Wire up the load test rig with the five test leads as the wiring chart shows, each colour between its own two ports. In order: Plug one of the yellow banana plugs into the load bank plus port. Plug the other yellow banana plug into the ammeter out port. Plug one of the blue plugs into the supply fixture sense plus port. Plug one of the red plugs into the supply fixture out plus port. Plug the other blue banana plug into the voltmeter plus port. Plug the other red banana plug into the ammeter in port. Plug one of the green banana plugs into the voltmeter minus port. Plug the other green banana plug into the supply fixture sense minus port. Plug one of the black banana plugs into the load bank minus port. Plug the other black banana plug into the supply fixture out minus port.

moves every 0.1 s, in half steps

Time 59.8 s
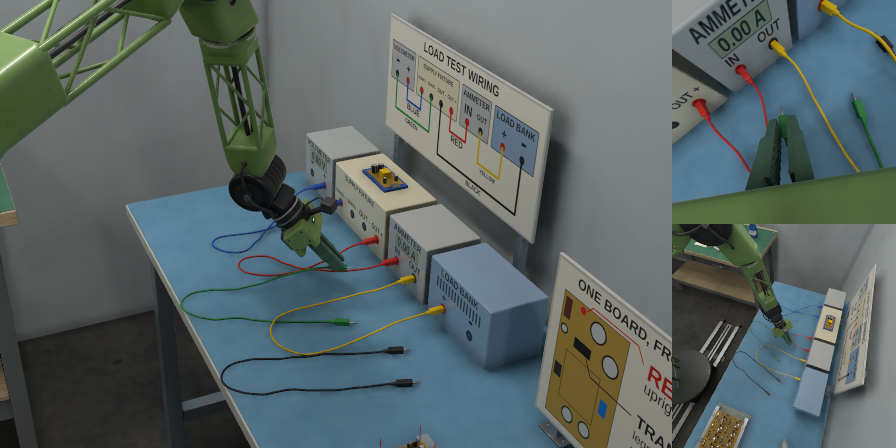C530 R507736625565576498497501400010e446581594

R472472596500488500500
R470488606503486499500
R470490606503484499500
R470488606502484501500
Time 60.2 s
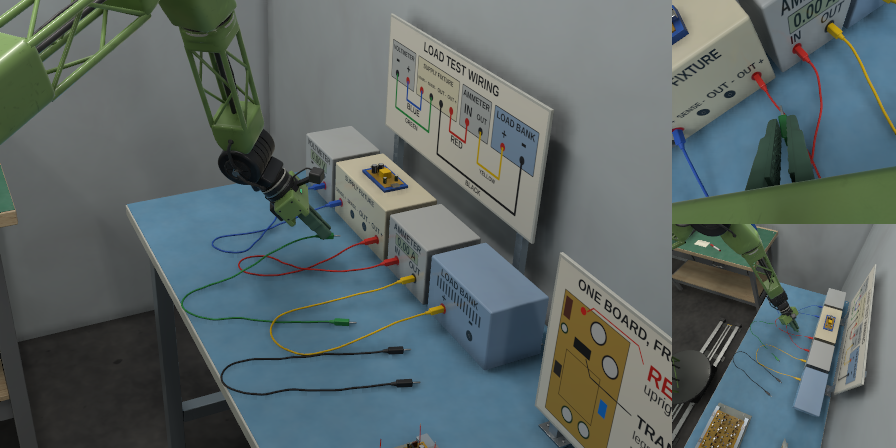C530 R501733645566575505506501400010e436581601

R470490606504484501500
R470492608504484501500
R470496606503484499500
R470500608503484499500
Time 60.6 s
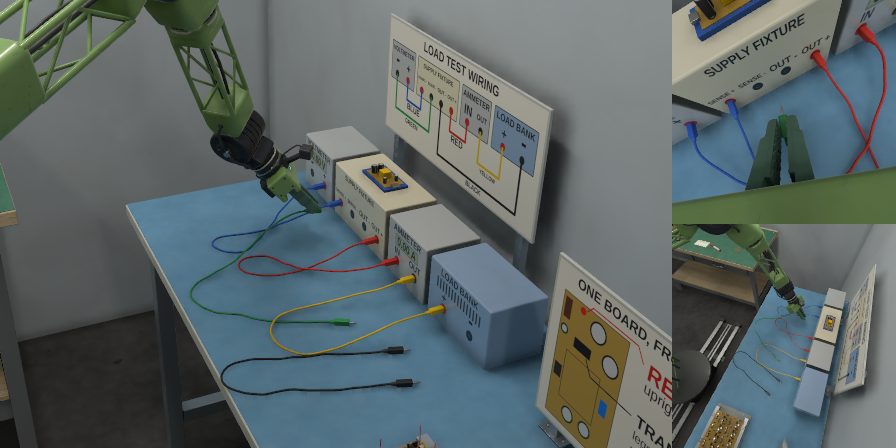C530 R495732669564576513517503402010e427585607

R470502608504484501500
R470502606504484501500
R470508606503484499500
R468510608503484499500
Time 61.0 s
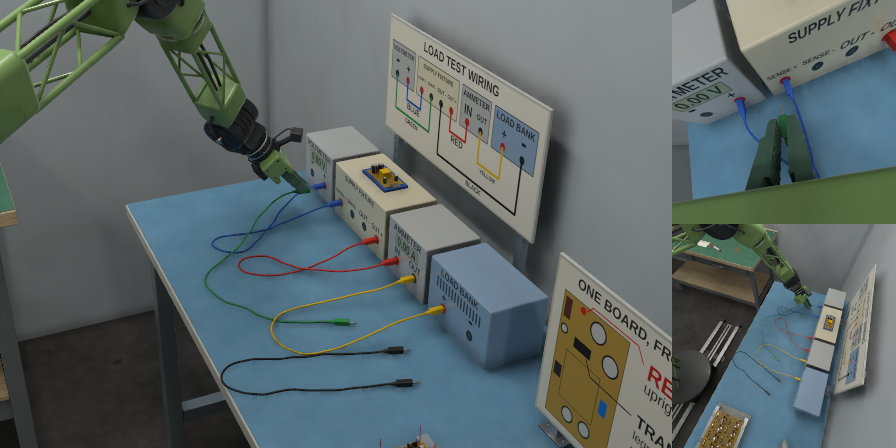C530 R487733696561576523530504405010e420595613

R468510606504484501500
R471510604504484501500
R473514599503484499500
R483520585503490499500
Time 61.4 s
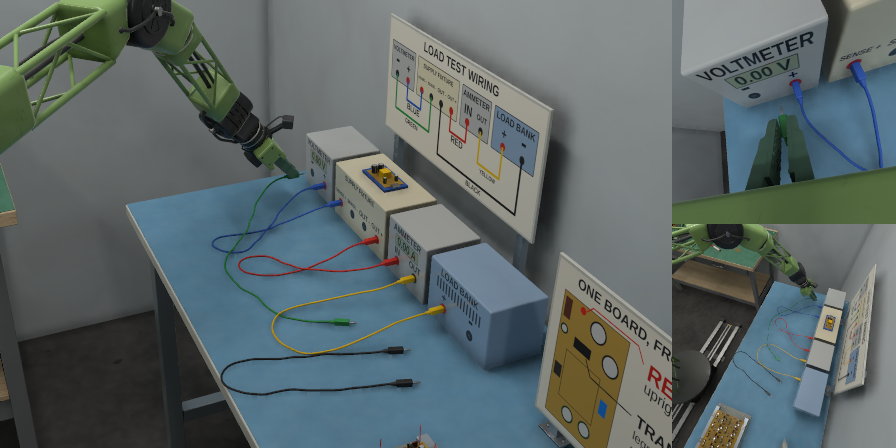C530 R481735716558576530540505408010e414608618

R491528567502494501500
R502532546
R509530527
R508518514
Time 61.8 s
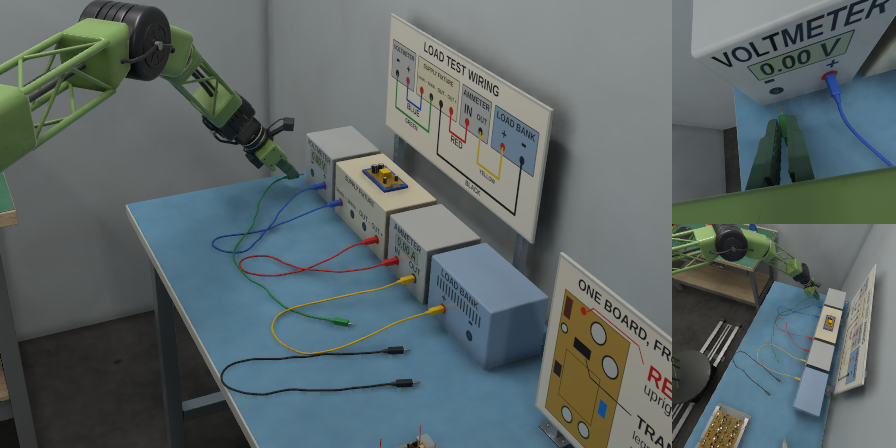C530 R481742727557576532542506409010e413623621

R503508503
hold
hold
hold
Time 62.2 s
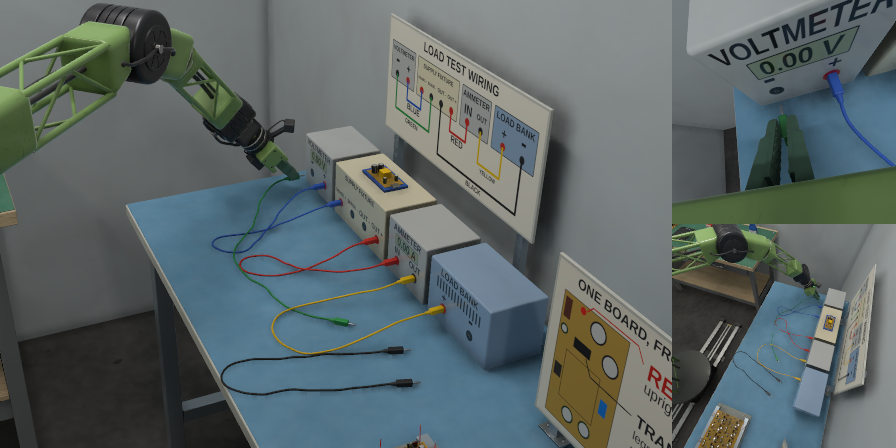C530 R481742728557575532542506410010e413625621

hold
R507498503503500499500
R514496508503500497500
R518498509
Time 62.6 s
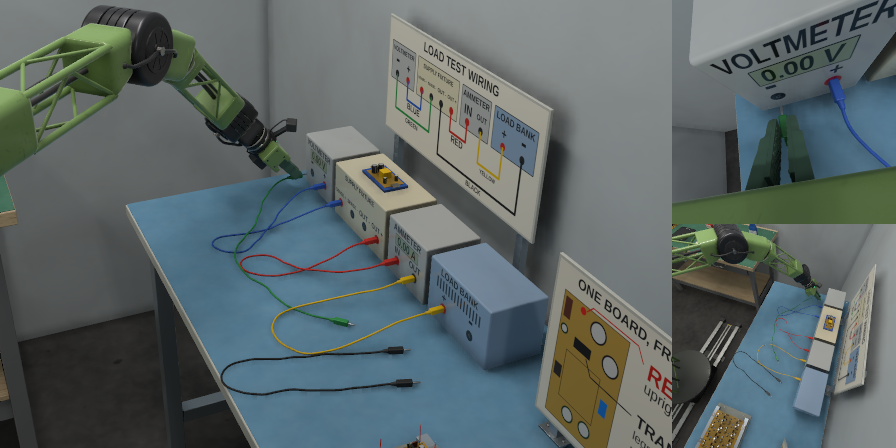C530 R483742728558574533542507410010e413626621

R518500509501500498500
R521502508503500499500
R520500510503500497500
R524498511501500496500
